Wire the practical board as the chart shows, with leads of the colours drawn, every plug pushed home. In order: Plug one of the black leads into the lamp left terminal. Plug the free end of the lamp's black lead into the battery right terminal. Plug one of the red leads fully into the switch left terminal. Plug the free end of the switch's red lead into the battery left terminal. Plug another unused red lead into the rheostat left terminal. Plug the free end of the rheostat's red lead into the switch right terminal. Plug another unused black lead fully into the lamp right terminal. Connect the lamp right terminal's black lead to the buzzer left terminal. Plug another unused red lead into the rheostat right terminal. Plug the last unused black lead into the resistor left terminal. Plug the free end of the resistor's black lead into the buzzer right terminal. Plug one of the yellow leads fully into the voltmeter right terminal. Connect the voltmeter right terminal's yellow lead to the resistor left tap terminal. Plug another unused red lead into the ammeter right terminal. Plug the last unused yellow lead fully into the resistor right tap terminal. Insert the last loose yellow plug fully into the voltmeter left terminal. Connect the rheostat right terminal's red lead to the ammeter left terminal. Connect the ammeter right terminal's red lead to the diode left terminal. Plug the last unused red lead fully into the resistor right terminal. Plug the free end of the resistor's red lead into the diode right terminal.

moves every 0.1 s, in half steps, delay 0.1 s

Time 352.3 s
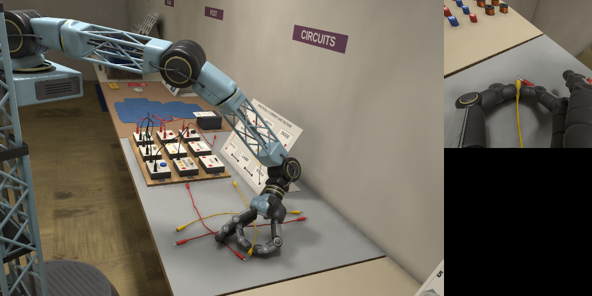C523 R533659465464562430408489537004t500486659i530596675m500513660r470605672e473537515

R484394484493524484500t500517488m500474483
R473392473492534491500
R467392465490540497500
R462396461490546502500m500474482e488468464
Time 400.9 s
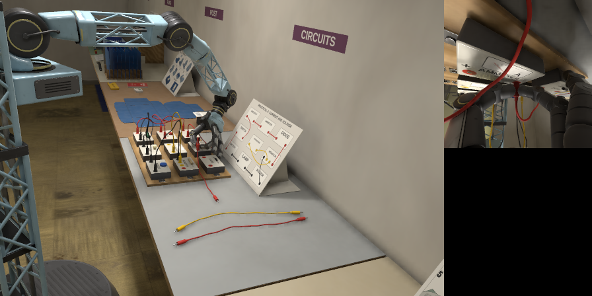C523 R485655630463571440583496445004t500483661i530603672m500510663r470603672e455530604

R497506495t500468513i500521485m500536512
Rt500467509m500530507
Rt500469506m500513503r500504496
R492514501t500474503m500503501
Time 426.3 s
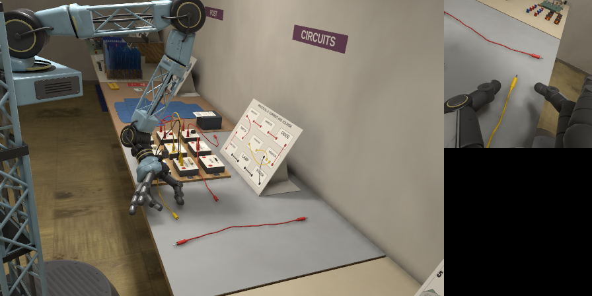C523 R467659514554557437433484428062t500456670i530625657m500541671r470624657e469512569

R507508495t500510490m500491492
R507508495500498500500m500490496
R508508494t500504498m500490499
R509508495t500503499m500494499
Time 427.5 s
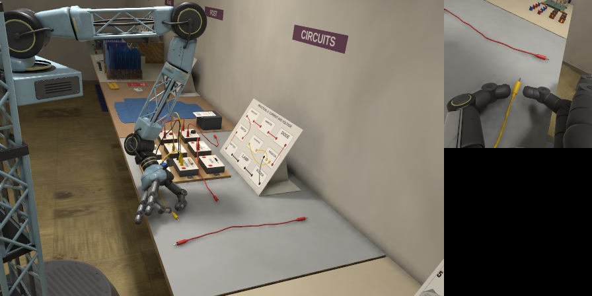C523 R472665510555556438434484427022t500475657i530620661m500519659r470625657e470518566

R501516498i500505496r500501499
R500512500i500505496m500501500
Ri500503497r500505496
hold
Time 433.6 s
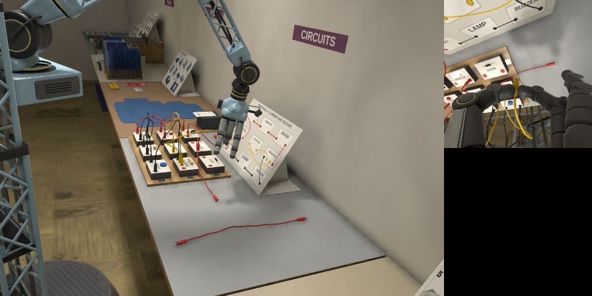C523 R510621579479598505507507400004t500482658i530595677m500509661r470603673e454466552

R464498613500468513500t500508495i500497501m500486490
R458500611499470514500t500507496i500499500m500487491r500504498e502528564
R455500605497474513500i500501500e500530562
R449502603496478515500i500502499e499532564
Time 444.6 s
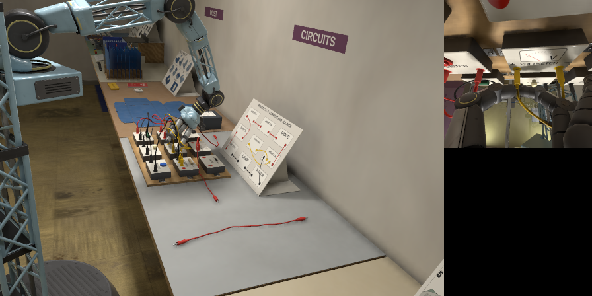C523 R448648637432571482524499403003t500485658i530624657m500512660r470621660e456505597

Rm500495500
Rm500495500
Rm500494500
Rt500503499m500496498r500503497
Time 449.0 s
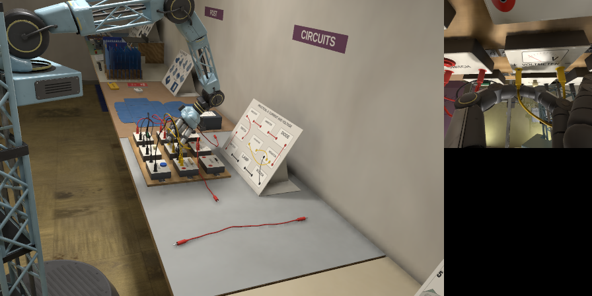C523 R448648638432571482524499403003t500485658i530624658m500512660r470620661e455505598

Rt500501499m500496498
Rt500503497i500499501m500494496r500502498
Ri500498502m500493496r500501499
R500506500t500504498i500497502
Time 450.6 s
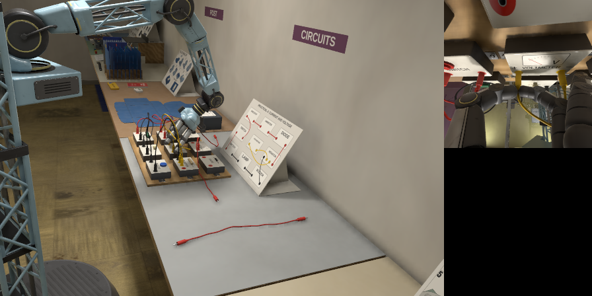C523 R448650638432571483524499403001t500487656i530614666m500511659r470614666e455507598

hold
Rt500509496i500499500m500483491r500496502
Rt500510496m500482491r500496503
R500520497t500508497i500500499m500484492r500497502
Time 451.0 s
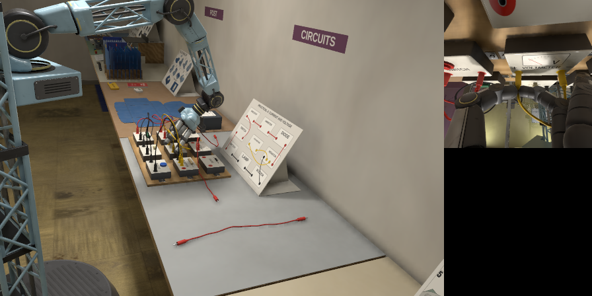C523 R448650638432571483524499403001t500487656i530613666m500511659r470609669e455507598

R500512497t500498500i500505496m500497497r500505497
R500506497t500482505i500509493m500515502r500514490
Rt500479504i500510492m500524502r500515488e504506495
Rt500476505m500525503r500512490
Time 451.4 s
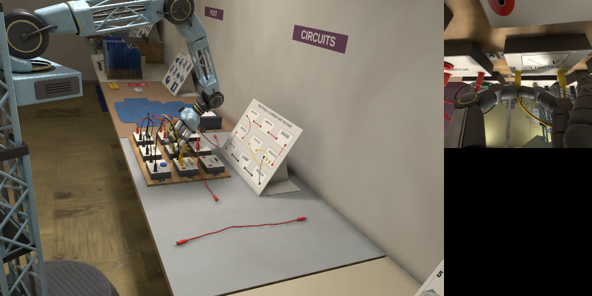C523 R449650638432571483524499403012t500481657i530619661m500517659r470616664e456506597

Rt500485501m500514501
Rt500492500r500504497
R500500500t500497499m500501500r500502498
R502498501t500499500r500501499
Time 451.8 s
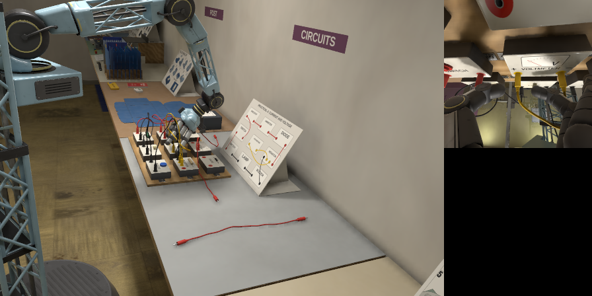C523 R448651638432571482524499403050t500463659i530624657m500536661r470625656e456507597

R506492502
R512484505r500500501
R518476510
R524468518
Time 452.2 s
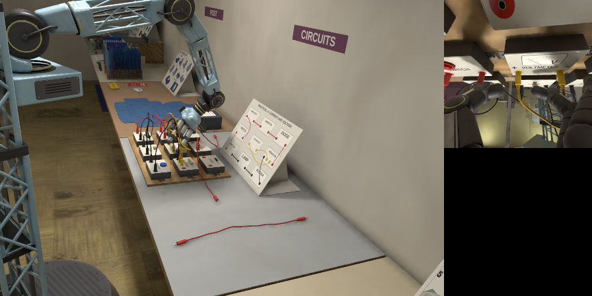C523 R450648639432571482524499403051t500462659i530624657m500536661r470626656e456506597

R530462530
R534458541r500501499
R532460552r500502498
R530462561e492514519
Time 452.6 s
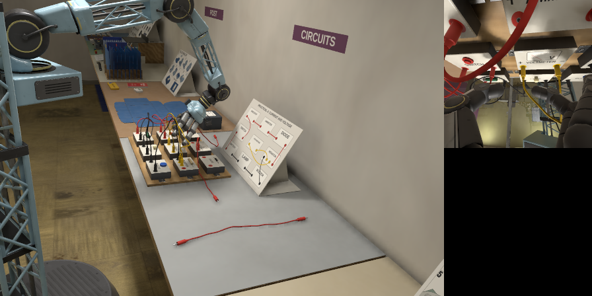C523 R457640645432571483524499403051t500462659i530624657m500536661r470623659e454505600

R526462569e491522524
R528462573e487526528
R529464575e486536533
R530466574r500503497e487542531
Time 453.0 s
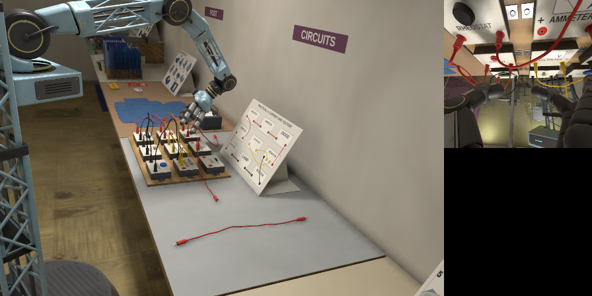C523 R463632660432571482524498403051t500462659i530624657m500536661r470623659e451510606

R529470565
R526476553
R521484538
R513490521
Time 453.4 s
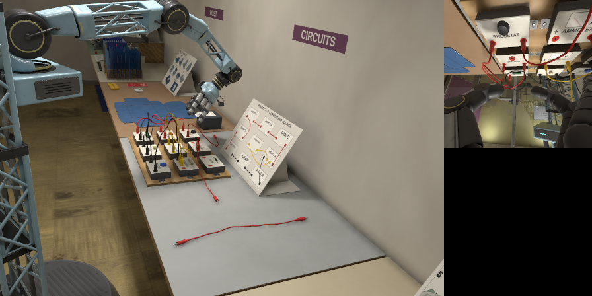C523 R469625673432571482524498403051t500462659i530624657m500536661r470622659e449519611

R506496508
hold
hold
R503500505507494501500t500501499m500499499r500502498
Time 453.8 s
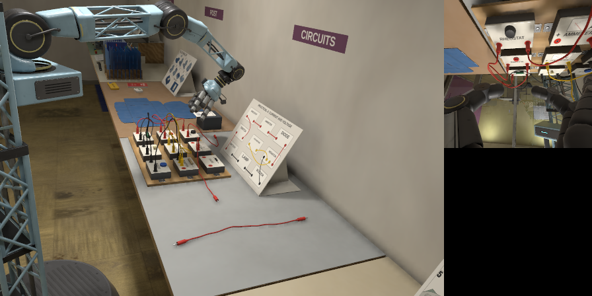C523 R470624675432571482524499403051t500462659i530624657m500536661r470622659e449521612

R508500509516488503500t500505499m500495499
R516500516528480507500t500508499m500492499
R521502522539474509500t500511499m500490499
R527502530549468510500m500489499
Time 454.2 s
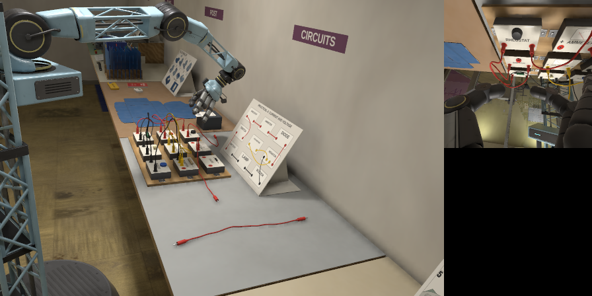C523 R472624677431571485534514407040t500467658i530624657m500530661r470621660e450526611

R530500535558464509500m500495500
R532502534560462506500t500503500m500495500
R531506531562466500500
R530510527564470491500t500502500
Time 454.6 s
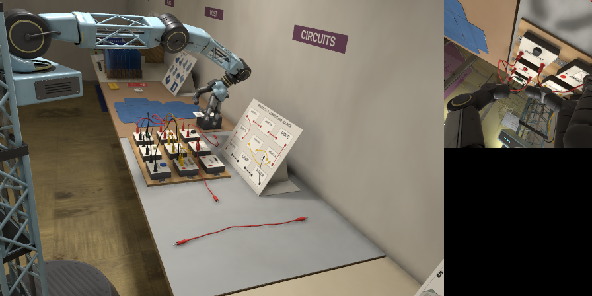C523 R479625685431572496555550433025t500474658i530624657m500522660r470621660e451535610

R529512524568476484500t500503500
R531516523569480476500t500502498i500499501m500494497r500502498
R532520518570484469500t500501500i500501500m500500501r500503497e551432407
R530522517568486465500t500501499m500499499e551446394
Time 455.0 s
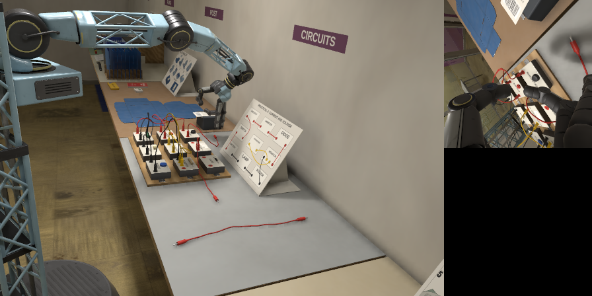C523 R486628690439577520572564474019t500476657i530624657m500518659r470621661e459525596

R528520516567486462500t500501500m500503501r500505496e548466392
R528522516567486459500t500501500e543486395
R528524516564488457500e542514392
R529534509559490453500i500502498r500501499
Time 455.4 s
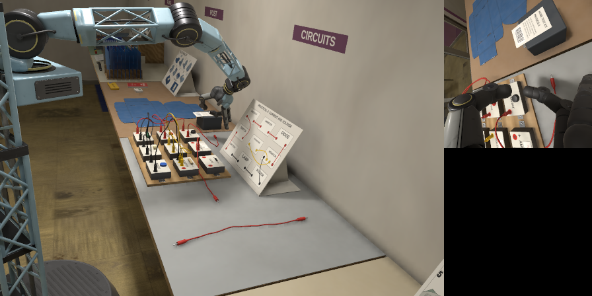C523 R492633695456574550589545512020t500477658i530623659m500520660r470624658e468523576

R529546503555494452500
R526558493545500454500
R524568483538504457500
R519570480529508465500i500503497
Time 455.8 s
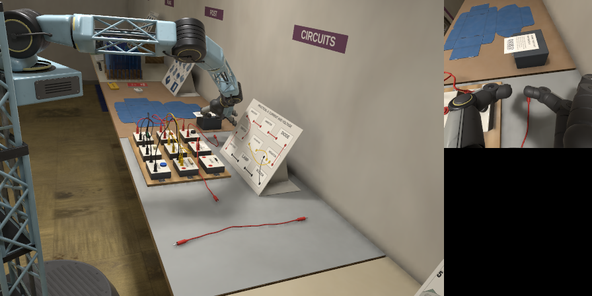C523 R499643695476564573596506527021t500477658i530623659m500521660r470625657e473540555

R515570479520508473500
R509554486512506482500
R502536491506504492500
R500516497504504498500
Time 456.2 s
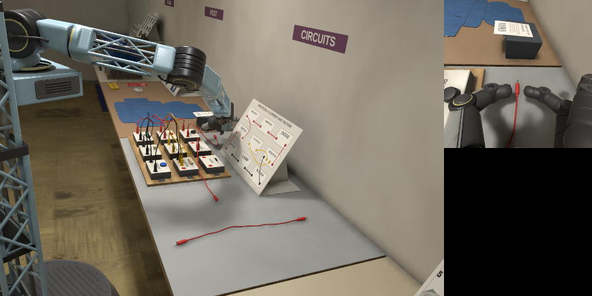C523 R502656692490557581596485523021t500477658i530622659m500521660r470625657e473555546

hold
hold
hold
R498508506
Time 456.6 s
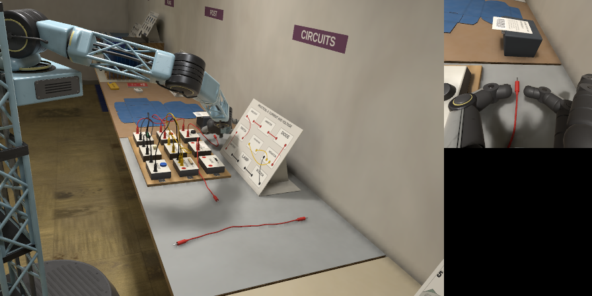C523 R502657692491556582596485521021t500477658i530622659m500521660r470625657e472557545

R498516512500498500500
R499526520500496500500
R499532523500496500500
R498536522
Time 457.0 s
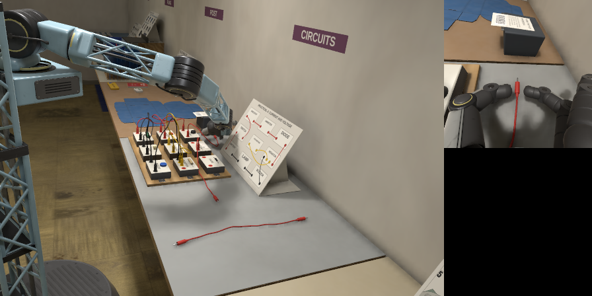C523 R502662695489556582596485524021t500477658i530622659m500521660r470625657e471561549

R499534514
R499524507
R499516502
R500512500498500499500
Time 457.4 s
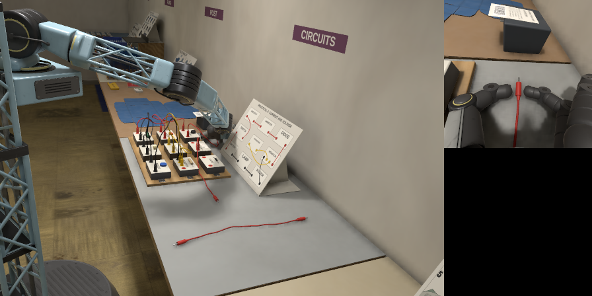C523 R502667697489556582596485524020t500477657i530622659m500521660r470625657e470566553

Rt500500501
hold
hold
R506510499
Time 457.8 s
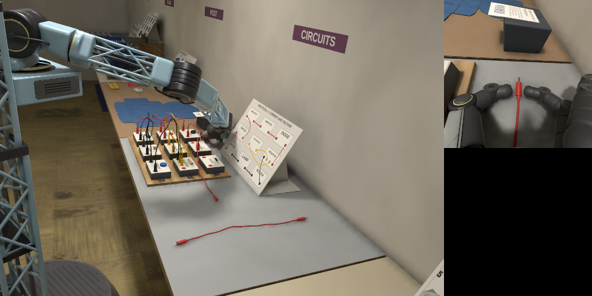C523 R502667697488557581596486524020t500478657i530622659m500521660r470625656e470565553

R510510498
hold
R507512498t500500501r500499501
hold
hold
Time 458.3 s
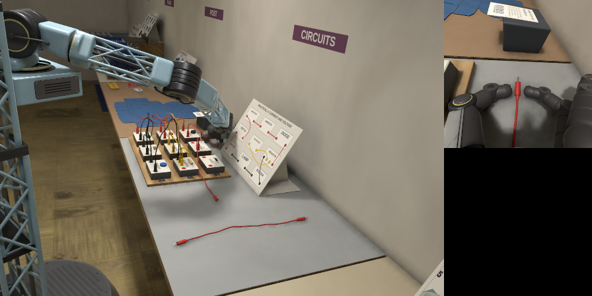C523 R503667697488557581596485524021t500477658i530622659m500521660r470625657e470565553

Rt500504500i500502498m500497500
Rt500505500m500495500
hold
Rt500504500m500495500
Rt500504500m500495500
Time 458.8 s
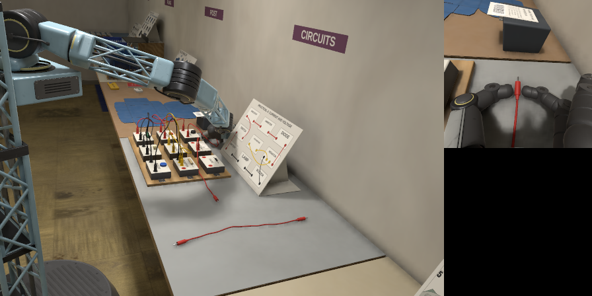C523 R503667697488557581596485524013t500480658i530621660m500516660r470625657e470565553

Rt500504500
Rt500504500m500495500
Rt500505500m500495500
Rm500499500r500500499
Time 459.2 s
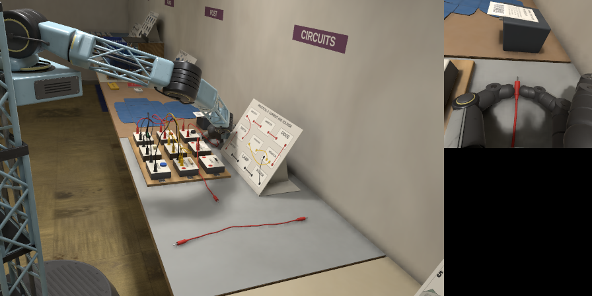C523 R503667697488557581596485524005t500482658i530621660m500511660r470624657e470565553

Rt500500499m500499500
Rt500505496i500501499m500490494r500497502
Rt500511493i500498502m500481488r500495504
Rt500516491i500494505m500476483r500493505
